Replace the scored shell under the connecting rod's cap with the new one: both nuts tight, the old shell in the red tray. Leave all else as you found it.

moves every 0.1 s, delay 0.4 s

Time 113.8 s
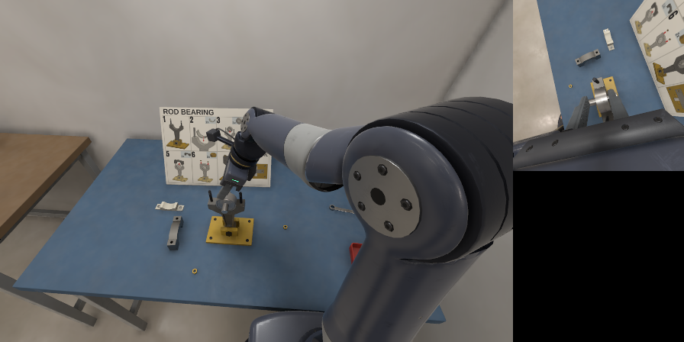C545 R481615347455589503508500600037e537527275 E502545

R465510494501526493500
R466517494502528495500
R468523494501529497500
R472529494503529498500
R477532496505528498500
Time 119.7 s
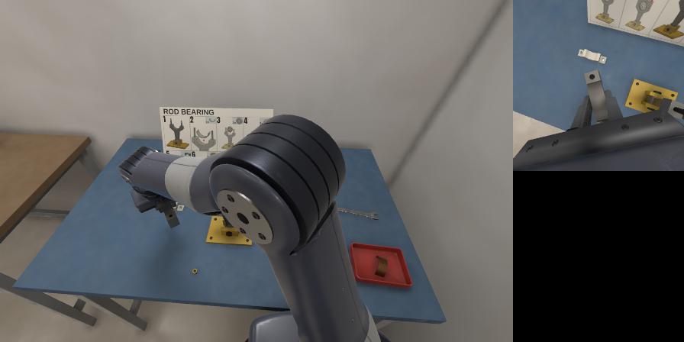C545 R441629344483594529584499554026e512535281 E502545

R520474501500481502500
R524476502500481502500
R526479502500482502500
R528483502501482503500
R529487502502482503500
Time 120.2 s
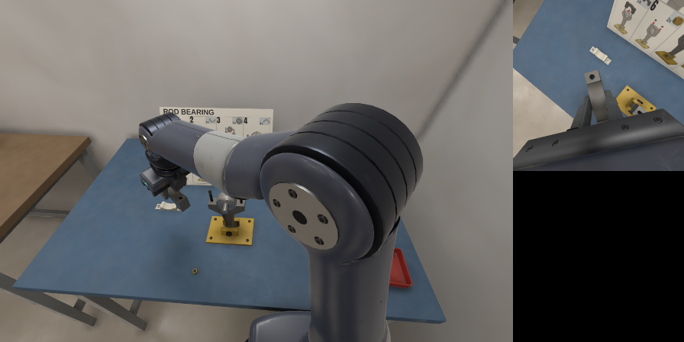C545 R449614344473594520561501579026e523531278 E502545

R531491502502483504500
R533495502502483504500
R536502503502485503500
R537507503501489502500
R529509503501494502500
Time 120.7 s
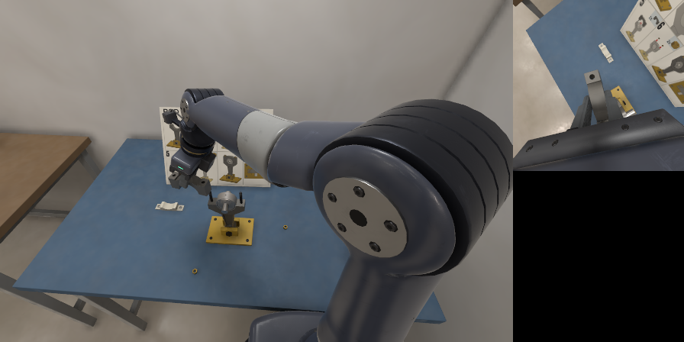C545 R462604346463592510530502595026e532528274 E502545

R519509501
R510507500
R505504500
hold
R501500499
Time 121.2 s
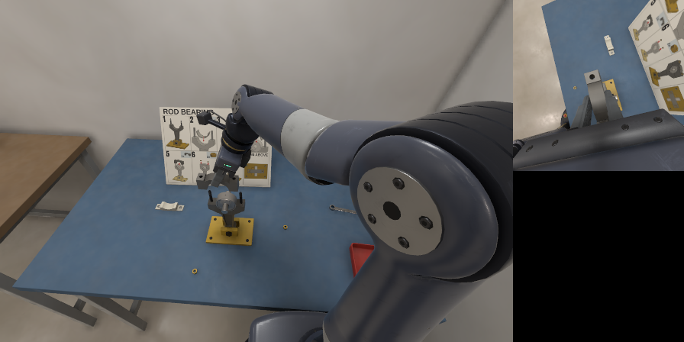C545 R480606348457590503507500600026e538527273 E502545

R501499499
hold
hold
R501502500500500499500
R500505499
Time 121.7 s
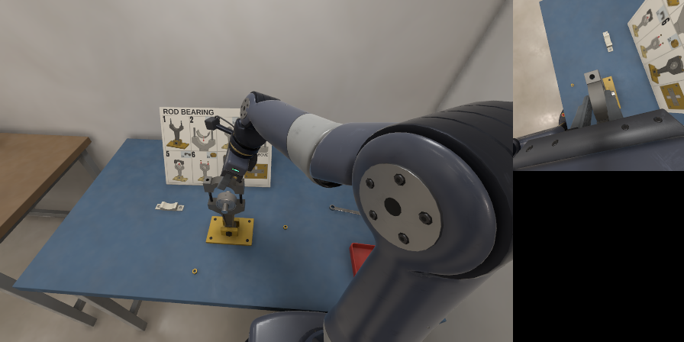C545 R482609348457590503507500600026e538527273 E502545

R500506499
R501505499
R502503499
hold
hold
hold
